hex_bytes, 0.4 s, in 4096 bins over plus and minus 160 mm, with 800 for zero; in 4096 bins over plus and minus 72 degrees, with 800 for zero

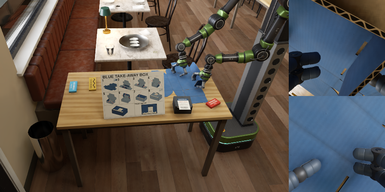R 313 1164 1661, -28 95 -13, -77 -14 62, 43, tips 0 -31 129, 12 30 130, -12 30 131. L 434 1133 1504, -45 86 24, 36 42 -83, 45, tips 0 32 129, 12 -30 130, -12 -30 130. Base. Camera 1173, 2 65 76, 100 -3 0

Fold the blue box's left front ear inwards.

80280280480080080085380080E800800800800800800800A356A489C7FA84A8AFA77800800800800800800800800800800800800
